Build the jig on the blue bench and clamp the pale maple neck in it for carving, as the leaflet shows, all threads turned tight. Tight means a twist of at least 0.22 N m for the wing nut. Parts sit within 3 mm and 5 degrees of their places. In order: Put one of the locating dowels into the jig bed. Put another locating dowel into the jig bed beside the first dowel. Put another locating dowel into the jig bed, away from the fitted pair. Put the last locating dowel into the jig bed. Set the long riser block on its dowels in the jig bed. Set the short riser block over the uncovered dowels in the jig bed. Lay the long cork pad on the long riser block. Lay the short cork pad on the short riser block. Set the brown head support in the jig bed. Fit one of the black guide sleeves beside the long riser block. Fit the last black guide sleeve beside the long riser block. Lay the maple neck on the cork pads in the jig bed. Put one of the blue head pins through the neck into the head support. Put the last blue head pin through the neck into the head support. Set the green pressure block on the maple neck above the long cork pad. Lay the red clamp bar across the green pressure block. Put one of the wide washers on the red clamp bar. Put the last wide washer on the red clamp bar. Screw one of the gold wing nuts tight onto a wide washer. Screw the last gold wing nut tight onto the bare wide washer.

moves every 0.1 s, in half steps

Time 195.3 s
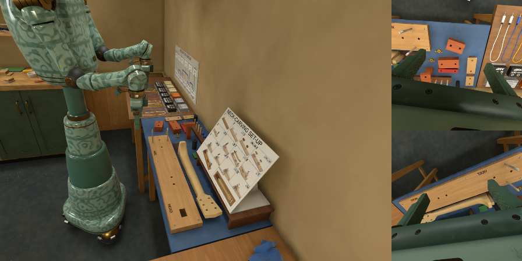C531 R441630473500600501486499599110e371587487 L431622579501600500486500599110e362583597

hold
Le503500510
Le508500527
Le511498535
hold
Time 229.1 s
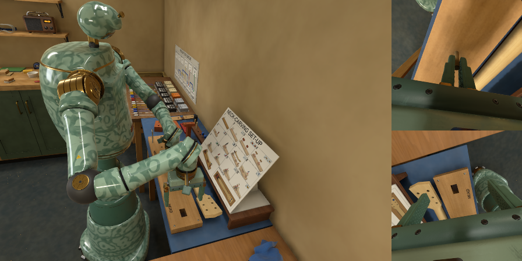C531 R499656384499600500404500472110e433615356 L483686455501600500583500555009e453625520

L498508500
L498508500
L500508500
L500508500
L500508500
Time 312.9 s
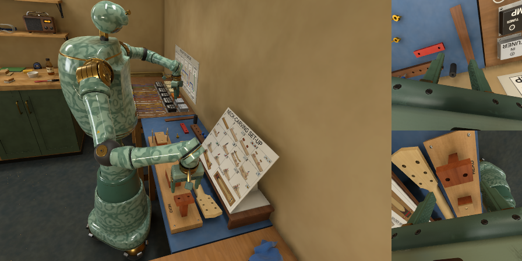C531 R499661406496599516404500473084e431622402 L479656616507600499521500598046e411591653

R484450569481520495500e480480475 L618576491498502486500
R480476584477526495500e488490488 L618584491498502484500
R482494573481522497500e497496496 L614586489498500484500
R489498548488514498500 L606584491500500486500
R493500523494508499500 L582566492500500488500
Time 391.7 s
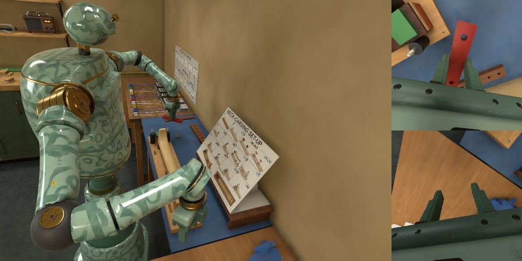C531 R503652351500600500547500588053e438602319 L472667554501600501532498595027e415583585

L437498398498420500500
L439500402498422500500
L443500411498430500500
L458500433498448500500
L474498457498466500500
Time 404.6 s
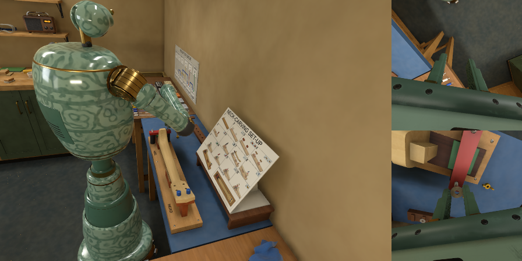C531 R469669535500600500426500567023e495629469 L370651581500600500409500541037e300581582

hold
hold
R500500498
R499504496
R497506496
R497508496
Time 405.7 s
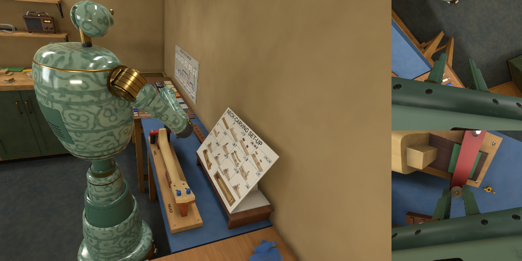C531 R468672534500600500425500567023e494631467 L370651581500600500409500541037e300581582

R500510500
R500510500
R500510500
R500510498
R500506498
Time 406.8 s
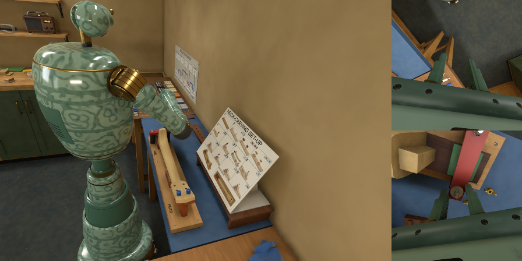C531 R468675534500600500425500567032e492632466 L370651581500600500409500541037e300581582

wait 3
R500498498
R500486498
R500472500e507492507
R502468500
R504470501
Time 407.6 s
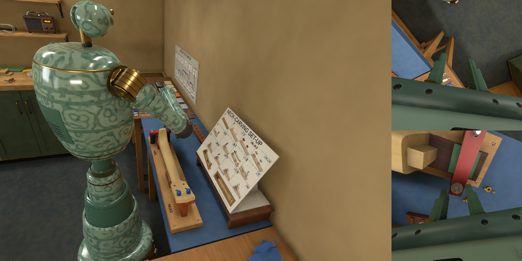C531 R468671534500600501425499567032e494631467 L370651581500600500409500541037e300581582

R524480500500506500500
R544492500500510500503
R573498499500516500500
R593500499500520500500e517490479
R605500499500524500500e515490480
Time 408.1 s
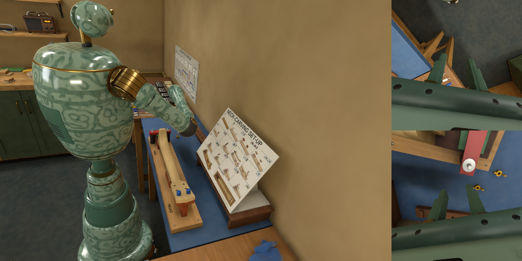C531 R482668534500600500433499574035e499627464 L370651581500600500409500541037e300581582

R607502501500524498500e514488486
R609508500500524498500e513490490
R609522500500524498500
R607544501500524500500
R607564501502524500500
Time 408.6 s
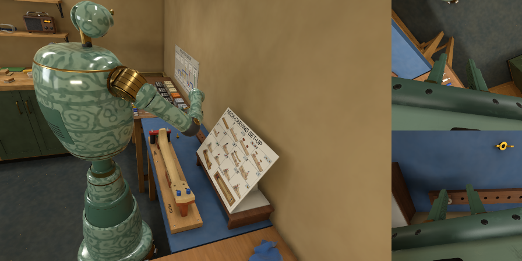C531 R511673535500600500451500587035e501625463 L370651581500600500409500541037e300581582

R601576499502522498500
R591576499500520498500
R564558499500514498500
R540538500501508496500
R518518499
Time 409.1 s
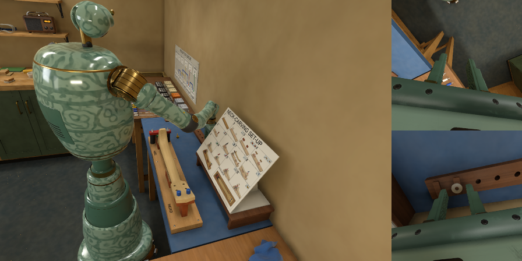C531 R531690534500600500465500594035e499625470 L370651581500600500409500541037e300581582

hold
R500500500
R500500500500500500500
hold
hold
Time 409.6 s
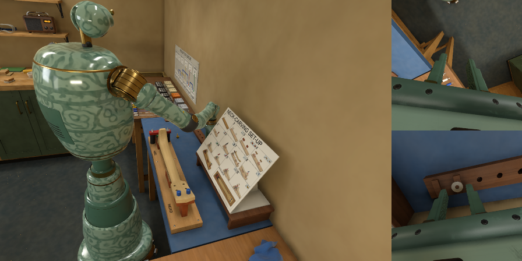C531 R532690534500600500465500594035e499625471 L370651581500600500409500541037e300581582

R500510500
R500520500
R498526502
R500524500
R500516500
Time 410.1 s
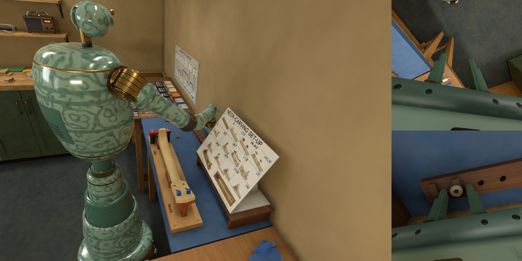C531 R532695535500600500465500594035e498625473 L370651581500600500409500541037e300581582

R500506500500500500465
hold
hold
hold
R498500498
hold
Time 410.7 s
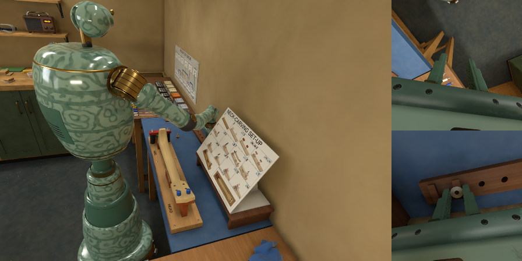C531 R532696535500600500465500594023e497625473 L370651581500600500409500541037e300581582

R500498498
R500484500
R498466500
R488440500500496500500
R473420498500490500500
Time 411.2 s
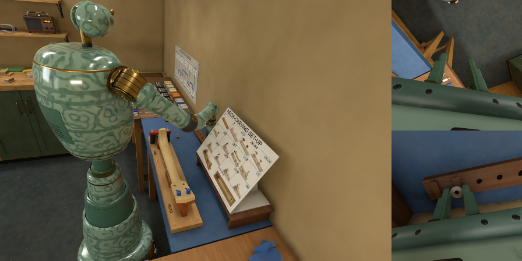C531 R531690535501600500464500593023e499625470 L370651581500600500409500541037e300581582

R447408496500478502500
R420410491500466502500
R400426490498456500500
R389448490498452500500
R385474490498452502500
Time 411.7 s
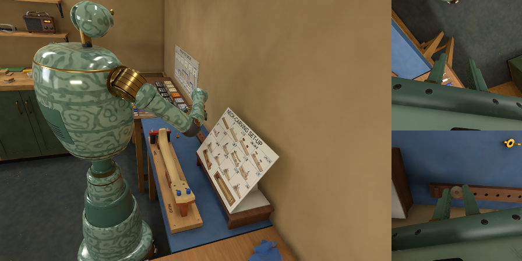C531 R510669533502600501437500578023e502625461 L370651581500600500409500541037e300581582

R385492488498452502500
R385500488498450502500
R383500489498450502500
R383500491498452502500
R385502490498452502500e475518520
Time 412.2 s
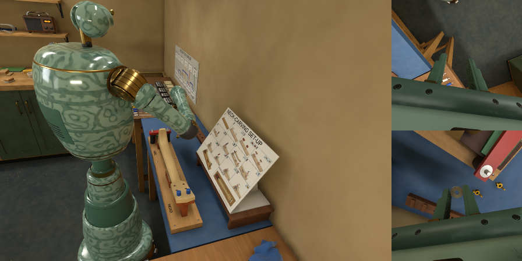C531 R480668530501600501410500544023e499628461 L370651581500600500409500541037e300581582

R383500491498450502500e470520527
R385500490500452500500e470520531
R393500489500456500500e471516535
R404500492500460502500e477506538
R428502494500468502500e490494532
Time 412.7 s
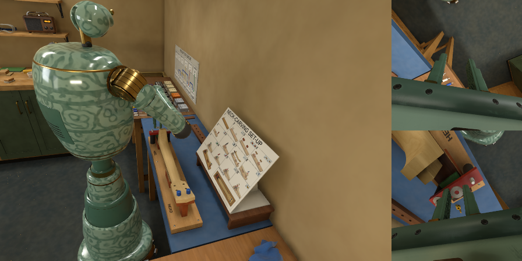C531 R452668527500600501400500504023e491632469 L370651581500600500409500541037e300581582

R455504496500480502500
R479502497
R494500499498498500500
hold
R500500500500500500500
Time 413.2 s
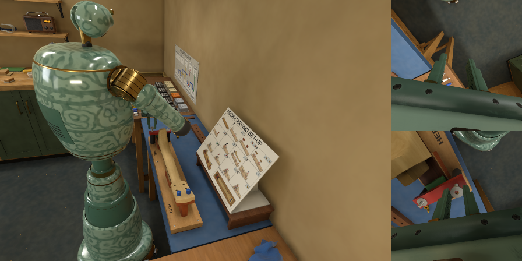C531 R446669527500600500400500494023e491632472 L370651581500600500409500541037e300581582

hold
hold
hold
R502502500
R502504498
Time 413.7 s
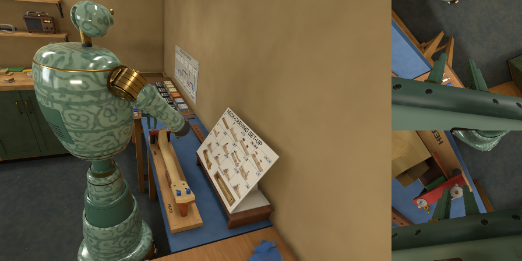C531 R446669527500600500400500494023e491632472 L370651581500600500409500541037e300581582

R502506498
R500508498
R500510498
R500510498
R500510498
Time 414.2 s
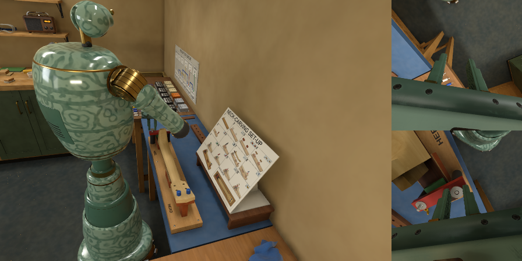C531 R446672526500600500400500494023e490633471 L370651581500600500409500541037e300581582

R500510500
R500510500
R500510500
R500510498
R500510498
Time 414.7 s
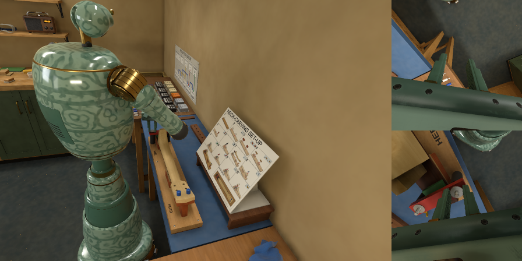C531 R446675526500600500400500494023e488635469 L370651581500600500409500541037e300581582

hold
R500502500
hold
hold
hold
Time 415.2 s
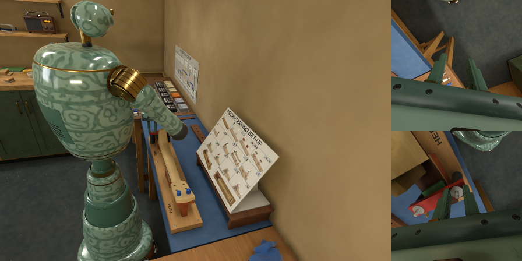C531 R446675527500600500400500494023e488635469 L370651581500600500409500541037e300581582

hold
hold
hold
hold
hold
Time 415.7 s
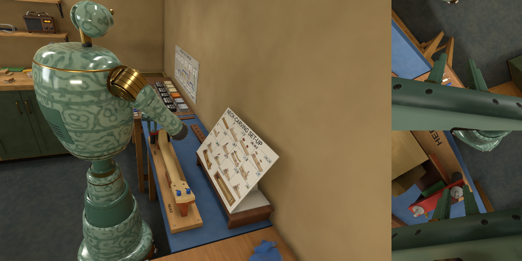C531 R446675526500600500400500494023e488635469 L370651581500600500409500541037e300581582

hold
hold
hold
hold
hold
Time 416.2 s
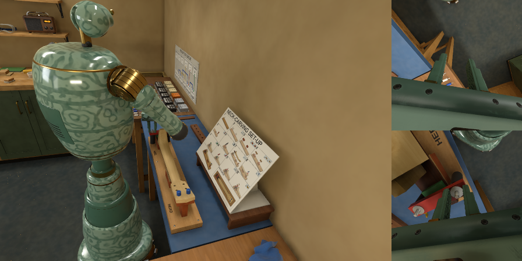C531 R446675527500600500400500494023e488635469 L370651581500600500409500541037e300581582

hold
hold
R500500500500500500510
R500500500500500500509
hold
